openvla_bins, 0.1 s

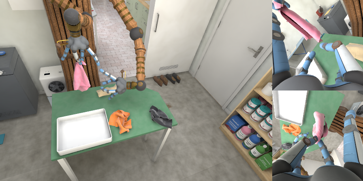R -364 -193 1014, -9 71 70, 12 -69 71, 0, tips 0 -8 181, 123 0 175, 0 11 181, -115 0 177. L -246 -36 1166, -99 0 11, 8 -70 71, 29, tips 0 24 179, 145 0 159, 0 -25 179, -145 0 159. Base. Camera 1860, 9 -70 -70

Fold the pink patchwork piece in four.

128 128 128 128 128 128 0 128 128 128 128 128 128 128 128 128 128 128 128 120 127 124 129 126 126 31 128 128 127 128 128 128 128 128 128 128 128 128 128 128 128
